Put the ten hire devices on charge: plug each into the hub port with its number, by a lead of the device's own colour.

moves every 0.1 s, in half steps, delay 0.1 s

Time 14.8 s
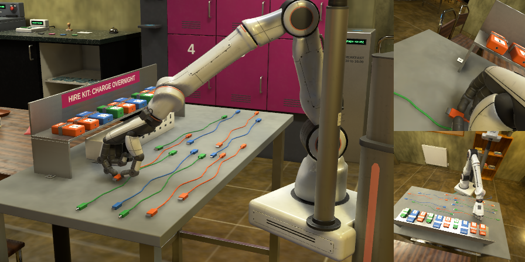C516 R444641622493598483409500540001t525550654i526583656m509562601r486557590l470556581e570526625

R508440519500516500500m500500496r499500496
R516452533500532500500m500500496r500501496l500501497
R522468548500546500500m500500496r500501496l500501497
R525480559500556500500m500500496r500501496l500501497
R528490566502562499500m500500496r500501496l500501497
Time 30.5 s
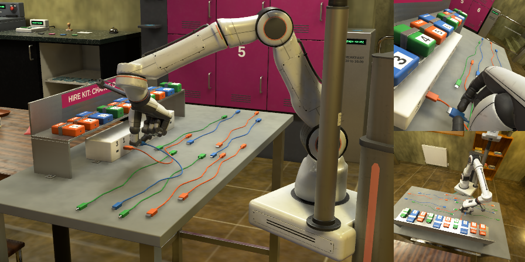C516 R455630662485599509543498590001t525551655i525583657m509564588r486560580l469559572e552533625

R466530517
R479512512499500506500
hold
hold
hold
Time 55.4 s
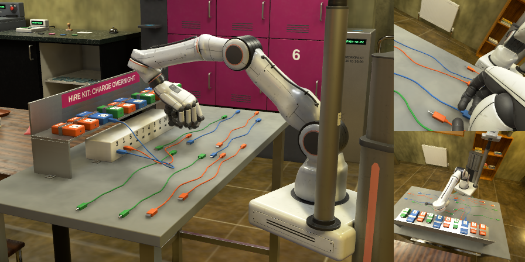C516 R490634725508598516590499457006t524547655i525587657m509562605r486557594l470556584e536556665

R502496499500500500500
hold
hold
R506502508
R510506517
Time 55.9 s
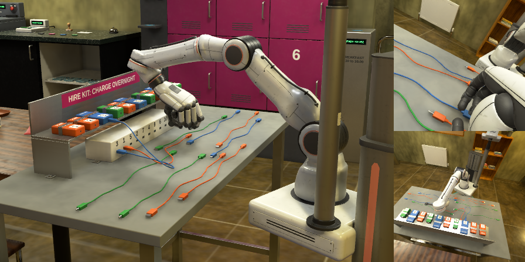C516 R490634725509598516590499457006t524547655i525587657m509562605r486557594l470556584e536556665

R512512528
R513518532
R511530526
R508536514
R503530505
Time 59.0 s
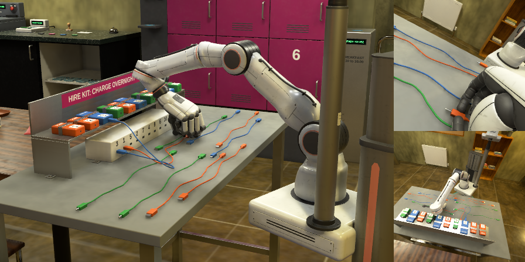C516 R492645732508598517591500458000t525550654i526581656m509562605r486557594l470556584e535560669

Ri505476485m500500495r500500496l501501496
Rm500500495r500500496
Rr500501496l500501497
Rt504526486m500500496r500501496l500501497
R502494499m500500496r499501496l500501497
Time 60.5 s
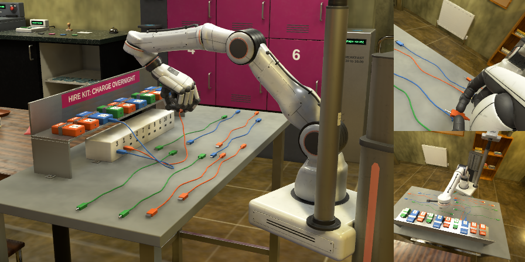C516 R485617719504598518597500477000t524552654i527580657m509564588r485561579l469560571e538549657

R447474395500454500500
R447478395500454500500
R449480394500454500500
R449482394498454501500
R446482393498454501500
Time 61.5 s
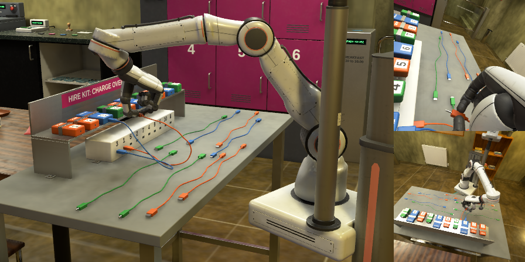C516 R454606661490598515579498561000t523552654i526580657m509564589r486562579l469560572e541539626

R441490397500454503500
R436498403500454503500
R434506414497456502500
R439520445497468502500
R445534485498484504500
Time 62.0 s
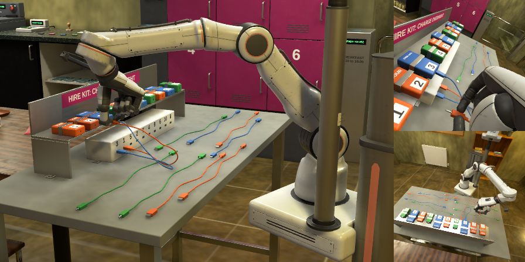C516 R439605636486598510550498587000t523552654i526580657m509564589r486562579l469560572e537543615

R456536514
R468524520
R480510514
R493502507
Rt504522489i505478486m500500499
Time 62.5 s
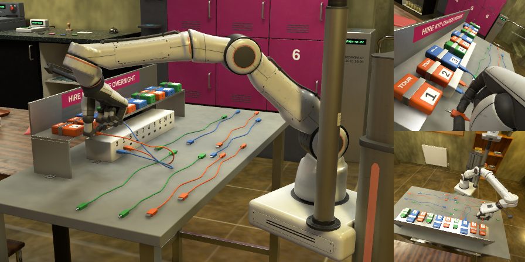C516 R426613634484598508540499592000t523552654i526580657m509564589r486562579l469560572e530550614

Rt504518491i504482489m500501498r499501498l500500499
Rt503513494i503485492m500501497r499501497l500501498
Rt503511495i503487493m500500499r499501499l500500499
Rm500500501l501499501
R501496502
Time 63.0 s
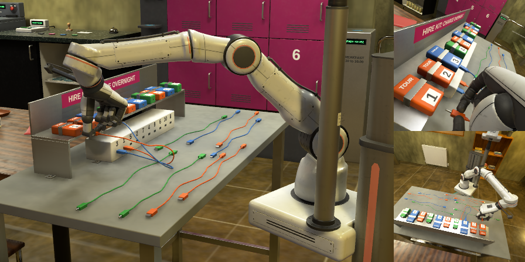C516 R425613634483598507540500592000t524552655i526580657m509565586r485562577l468561570e530550615

Rm500500502r500499501
hold
hold
hold
R498498501502506499500
R493498505504512499500
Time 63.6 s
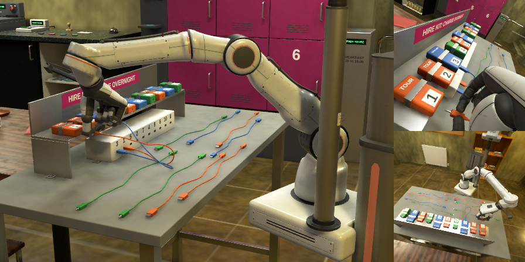C516 R425613634483598507540500592000t524552654i527580657m509565589r485561579l469559571e530550615

R492498506504516499500t502513494i502486492
R492498506503516500500t502516492i502484490m500499500
R493500505t503518491i503481489
R495500503t503521489i503479487
R496498505500500500500t504520489
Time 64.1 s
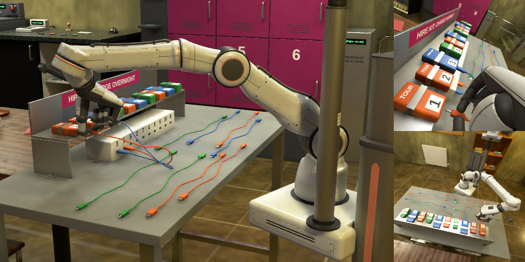C516 R423613635485598512550497586000t524552654i526580657m509564589r485561579l469559572e522558614

R495496503t503516492i503483490m500501498r500501498l500501499
R497498502t503511495i502487493
R497498502m500501500r500501499l501500500
Rt503515493i503485491m500500501r500500501
Rt503517491i503483489l501499501
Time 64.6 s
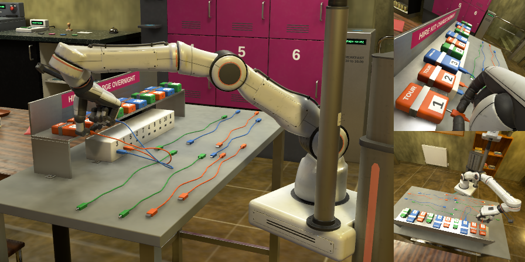C516 R421613636485598512551497586000t524552655i526580657m509565587r486562578l468560571e521561614

Rt504520490i504480487m500499501
R500500503t504522489i505478486
Rt504524487i505476484
R502500503t505526486i506475483
R515500497l501500501
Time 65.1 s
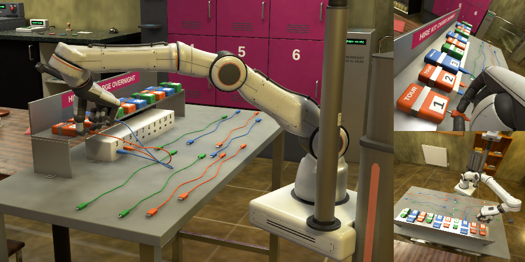C516 R421613636485598512550497586000t523552654i526580657m509564589r486562579l468559571e520561614

R524498493t505524487i505476484
R520498493t505521489i505478486
Rt504517492i504482489m500501499r500500499l500501499
R503498498t504513494i503486492
Rt503512495i503487493
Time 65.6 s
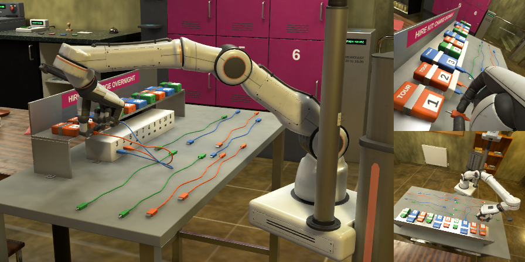C516 R424613635485598512550497586000t523552654i526580657m509564589r486562579l469560572e524557614

Rl501500501
Rm500499501l501499501
hold
hold
R500498503501500502500
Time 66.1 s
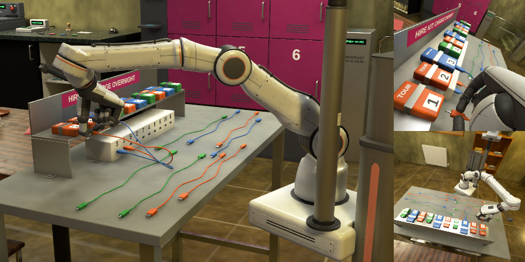C516 R424613635485598512550497586000t524552655i527580658m509564589r486562579l469559572e523557614

R495498503503500505500
R493498505
R495498503
R495498503
R495498503
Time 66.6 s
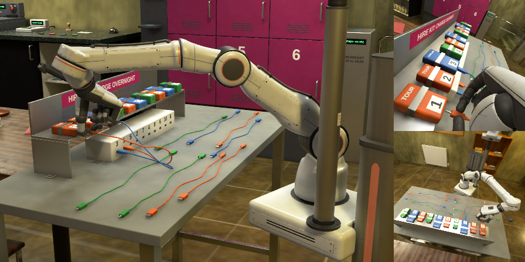C516 R422613636483598513550497586000t524552655i527580658m509564589r486562579l469559572e523558614

R497498502
R498496504
R500496503
Rt503513494i502486491
Rt504516493i502484490
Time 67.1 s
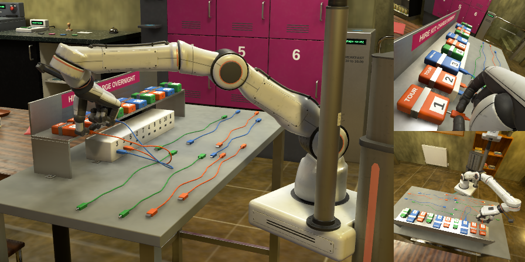C516 R421613636483598513550497586000t524552655i527580658m509564589r486562579l469559572e521560614

Rt504518491i503481488
R501498502t505522489i504478486
R500498503t505523487i505477485
R496498505t505521489i505479487
R493498505501506502500t505523488i505477485
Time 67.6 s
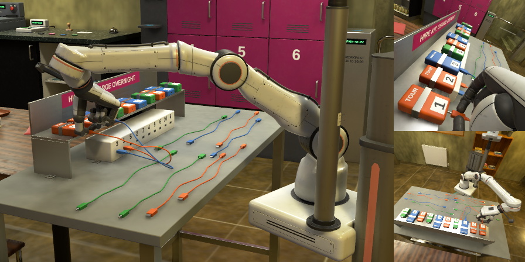C516 R420613636483598513550497586000t523552655i526580657m509564589r486562579l469559572e521560614

R493500505502510506500t506526486i506475483
R493502505502512506500
R493498505502512506500
R492500506502512506500
R492500506503512505500
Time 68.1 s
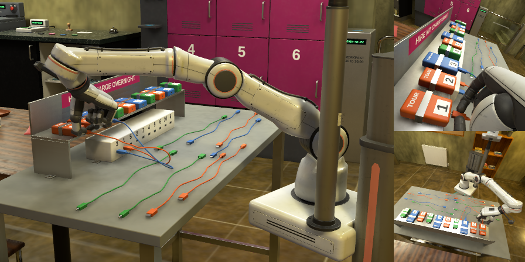C516 R418613637480597516558498581000t522552654i526580658m509564589r486562579l469559572e518565613

R490500507503512505500
R492502506503510505500t507525486
R495502506502506503500
hold
R501502504500502500500
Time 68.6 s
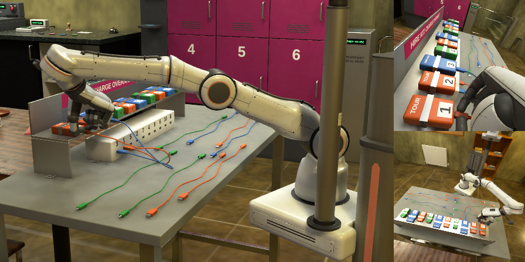C516 R416612637477595520565499576000t519554654i525582658m509564589r486562579l469559572e513573612

hold
hold
R499502506
R497502507
hold
hold
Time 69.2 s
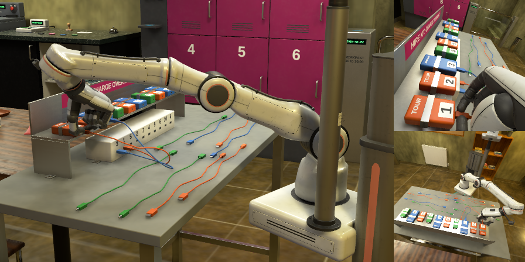C516 R416612637477595520565499576000t518555653i525582658m509564589r486562579l469559572e512575612

hold
R506502505t507517491i504478487
R512502506t503506497i502492496
R512502506t499500500i499501500
R508502504t498499500i497503501
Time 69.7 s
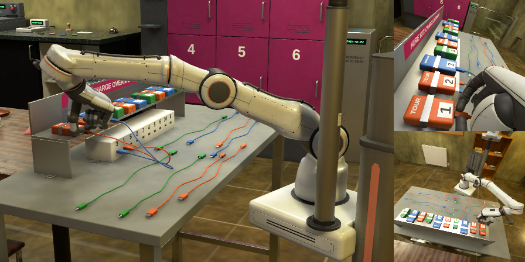C516 R416613637477595521565499576000t520554654i528581658m509564589r486562579l469559572e514571612

Rt499499499i499504501
Rt500499499i499503500
Rt501496499i499505499m500499503r500499502l500499502
Rt504496501i499503499m500499508l501496504
Rt506495501i500501499m500497510r500497508l500499506
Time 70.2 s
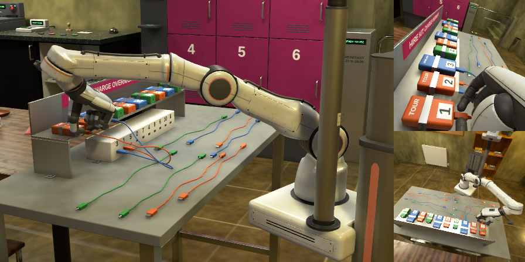C516 R417613638478595521565499576003t518550653i525586658m509564589r486561579l468559572e514570613

R507490500t505495501i500502499m499499510r500498505l501499504
R513474501499500498500m499500508r500498509l501499508
R531458505495502496500m500500503r500499507
R561452513490504490500m500500503r500499506l501499505
R588456523489514491500l501500502
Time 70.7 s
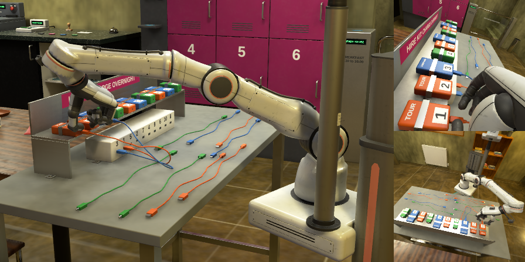C516 R420609638479596519566499575011t524544654i525590657m509561603r486558590l469555582e516568613

R602474533489532498500t500501500i500499500m500501502r500500502
R610492544492546503500
R614500554495556503500
R617502564496564505500m500500501
R610502572498570501500
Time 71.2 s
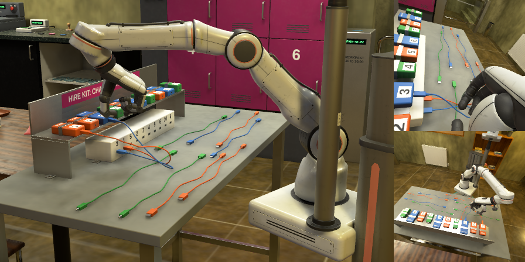C516 R446602648484597517586505551010t525544654i525589657m509562605r486557594l470555584e534545622

R606504580498572497500
R592514582497572492500
R582530581497570490500
R559570566496564491500
R540604545494554492500
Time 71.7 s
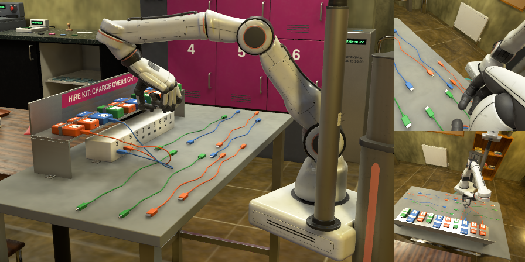C516 R472605669497597522599505490010t525544654i525589657m509562606r486557594l470555584e542539635

R520612525495538493500
R507598510496524498500
R501572502497514500500
R500546500497508502500
R500522500
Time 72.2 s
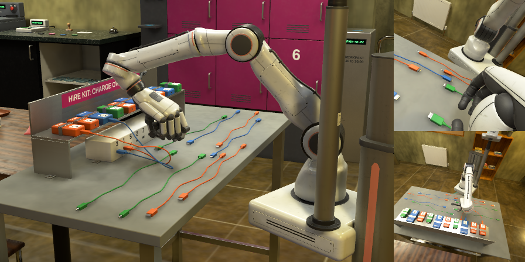C516 R477630675509598518591499458010t525544654i525589657m509562606r486557594l470555584e535546643

hold
hold
R503496500500500500500
hold
hold
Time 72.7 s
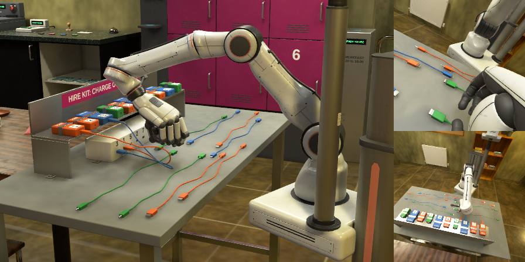C516 R477634675509598517590499456010t525544654i525589657m509562606r486557594l470555584e535546644

R506502508
R510506517
R514512530
R514518534500502500500
R512528528
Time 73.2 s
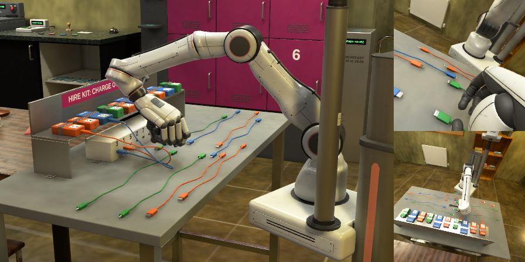C516 R479636679509598517590499456010t525544654i525589657m509562606r486557594l470555584e535547645

R508536514
R503532505
R504522502
R503508500
hold
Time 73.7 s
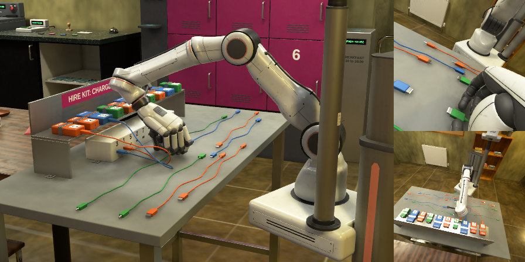C516 R480644683509598517589499455010t525544654i525589657m509562606r486557594l470555584e534549648

R502498499
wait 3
Rt500504500i500495500
R503500500
Rt500504500i501495500
Rt500503500i501495500
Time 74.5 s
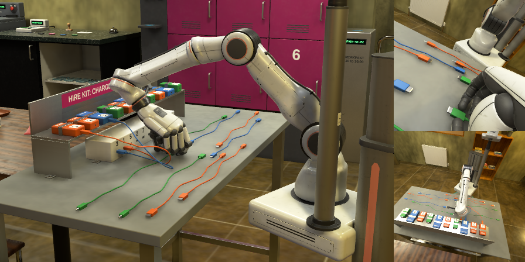C516 R480645683509598517589499455007t525546654i525587657m509562606r486557594l470555584e534549648

Rt500499500i500499500
Rt501507496i501492495m500500498r500500498l500500499
Rt502517491i503483490m500499495r500500496l501500496
Rt503524487i505477486r500500496
Rt503523488m500500495r500500496l501501496
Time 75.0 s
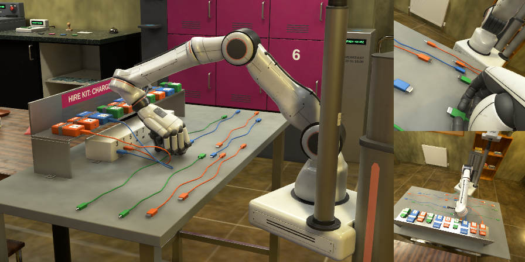C516 R480645683509598517589499455001t525549653i526582656m509561603r486557592l470555583e534549648

Rt502521490i504480489m500500495r500500496l501501496
Rt501517493i503484492r500500496
Rt501512495i502488494m500500496r500501496l500501497
Rt501510496i502489495m500500496r499501496l500501497
R503490500m500500496r499501496l500501497
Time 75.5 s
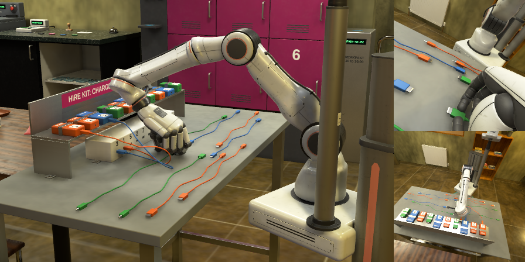C516 R480645683509598517589499455001t525549654i526582656m509561596r486557586l470557577e534549648

R503478500m500500496r499501496l500501497
R503458498501496502500
R505438497501494502500i501489494m500502498r500502498l500501498
R507416495500492503500
R508398494500488503500t502513494i502487493m500502499r500502499l500501499
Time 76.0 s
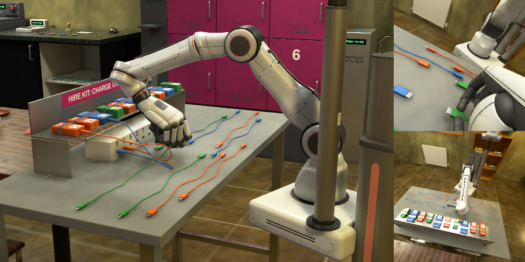C516 R480638682508598517590500457001t525549654i527582657m509561591r486558581l469558573e536546646

R507388495501480502500t502516492i503484491m500501499
R504384499501470502500t502519491i503482490
R500414510500456500500t502521489i504480488
R495462521502442499500t503523488i505478486
R489504530502434496500t503524487i505476485
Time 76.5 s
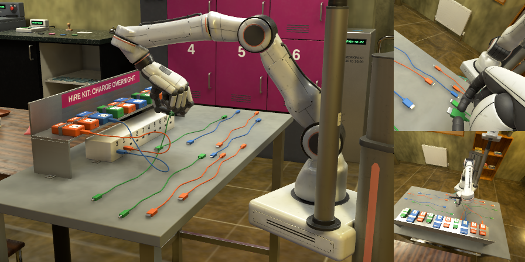C516 R481611682501598517597504476002t525549654i525582657m509564589r486560580l469559572e545538641

R487530534500432497500t503526487i504475485
R486542535502432499500
R487544536503432500500
R487544536504432499500
R487544536504432499500
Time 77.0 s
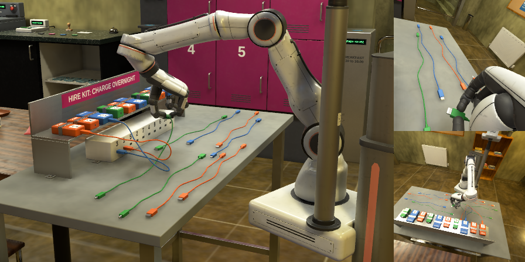C516 R476616692492599514591501542001t524550654i526582657m509564589r486560580l469560572e552534637

R484548536506432501500
R481554538504434502500
R474558533502444503500
R468558528501460502500
R468548520501476502500
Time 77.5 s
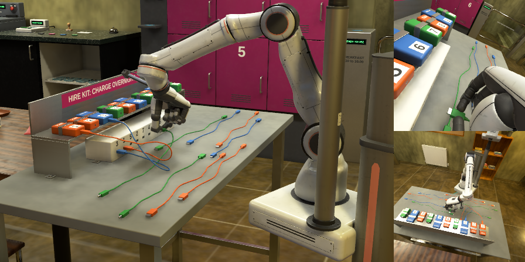C516 R471629701486599510554499584001t524550654i526582657m509564589r486560580l469560572e559530636

R472532515501488502500
R481512511
R493504505501498502500
Rt504524487i504476484r499501499
R502498499t504519490i504479488m500501498r499502498l500501499
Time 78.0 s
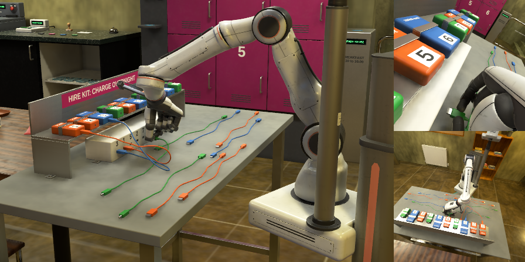C516 R464638705485599508540499592001t524550654i526582657m509564589r486560580l469560572e554533638

Rt503515493i502483491m500501497r500501497l500501498
Rt502511495i502487493r500501498l500501499
Rm499500500l501500500
R497498502m500500501r500500501l501499501
R489496505502504499500
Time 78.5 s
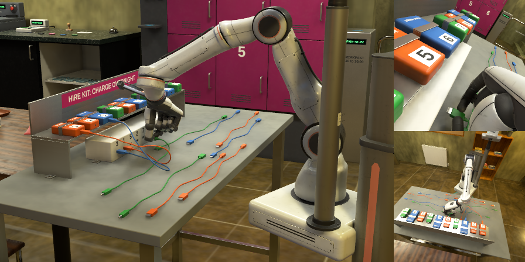C516 R463639705484598508540499592002t525550655i525582657m509565586r486562577l468561570e554533638

R486496508
R489498505m500499501l501500501
R495498506
R496498505
R497498502m500500501
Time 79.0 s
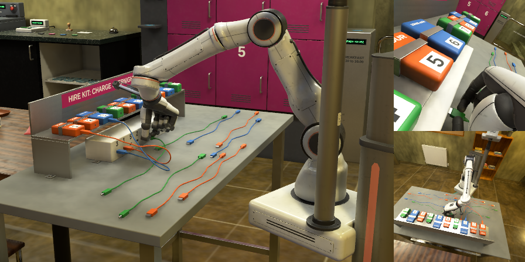C516 R460638706485599509541498591002t525550655i525582657m509564588r486561579l469560571e551535639

R496498501501502502500
R496498501501504502500t502515493i503485491
Rt503517492i504483490
Rt503520490i504480488
Rt503522489i504478487
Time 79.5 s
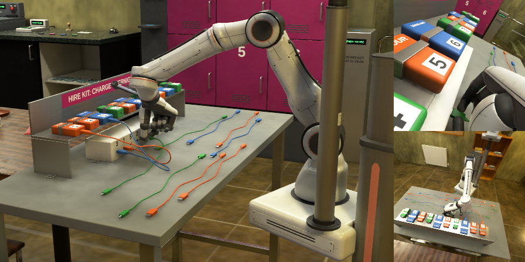C516 R459638707485598509543498590002t525550655i525582657m509564589r486561579l469560572e550535639

R498496501t504524487i503475484
Rt504525487i502474483
Rt505525486
hold
R498498501
